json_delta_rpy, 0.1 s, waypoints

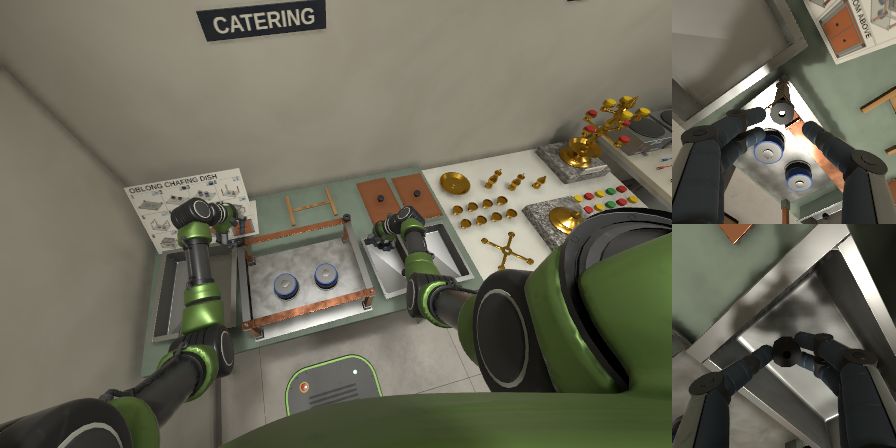R 545 -323 52, 0 0 -100, -51 -86 0, 20, tips 0 -18 144, 12 19 146, -12 19 146. L 621 201 230, 0 0 -100, 74 -67 0, 37, tips 0 28 145, 12 -26 147, -12 -26 146. Base. Camera 103 -18 1026, 51 -13 -85, -25 -97 0

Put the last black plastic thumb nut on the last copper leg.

{"right": {"position": {"x": -9.3, "y": 2.3, "z": 33.9}, "rotation": {"roll": 0.5, "pitch": 0.0, "yaw": -0.1}, "grip": 0.04, "thumb": {"thumb_x": 0.0, "thumb_y": 12.3, "thumb_z": -4.6}, "index": {"index_x": 0.0, "index_y": -12.5, "index_z": -4.6}, "middle": {"middle_x": 0.0, "middle_y": -11.5, "middle_z": -3.9}}, "left": {"position": {"x": -12.4, "y": -14.4, "z": 7.9}, "rotation": {"roll": 0.0, "pitch": 0.1, "yaw": -7.3}, "thumb": {"thumb_x": 0.0, "thumb_y": -1.3, "thumb_z": -0.9}, "index": {"index_x": 0.0, "index_y": -0.4, "index_z": 0.4}, "middle": {"middle_x": 0.0, "middle_y": 0.0, "middle_z": -0.1}}, "base": {"forward": -0.1, "left": 0.2, "turn_left": 0.0}}
